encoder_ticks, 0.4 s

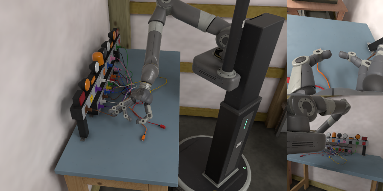R joints -19 68 54 121 -3 -13 9, 125 590 934, -37 69 -62, 80 58 17, 20, tips 0 -23 158, 30 125 157, 0 21 161, -30 118 162. Torso joints 859. Base. Camera -620 1119 1778, 63 -50 -60, -62 -78 0
1827,2827,2661,3422,2015,1903,2146,20,0,-23,158,30,125,157,0,21,161,-30,118,162,859,0,0,2048

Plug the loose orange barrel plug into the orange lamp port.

1839,2901,2645,3411,1911,1989,2063,21,0,-22,158,30,125,157,0,21,160,-30,125,156,859,0,0,2048
